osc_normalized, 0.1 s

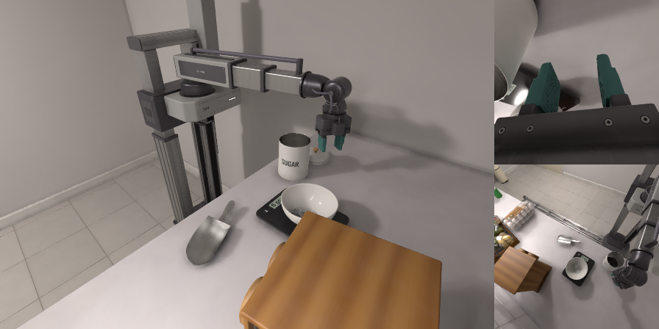R 694 35 123, 4 -4 -100, 62 78 -1, 46. Base. Camera 1008 -687 550, -58 60 -55, 74 68 -4

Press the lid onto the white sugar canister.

[-0.109, 0.113, -0.002, 0.017, 0.018, 0.052, 0.03, 0.000, 0.000, 0.000]
